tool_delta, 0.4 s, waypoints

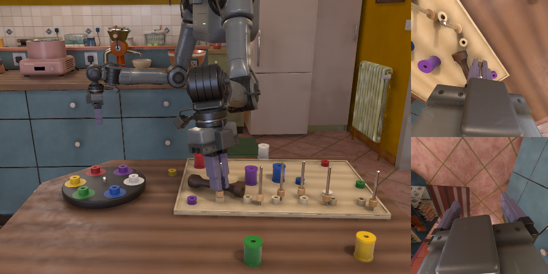R -485 451 1628, 0 100 0, -28 0 96, 94. L 27 336 708, 13 98 -15, -78 0 -63, 9. Base. Camera 1247, 0 31 95, 100 1 0

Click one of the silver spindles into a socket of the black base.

R500500500 L480523456500500499491 B500500500
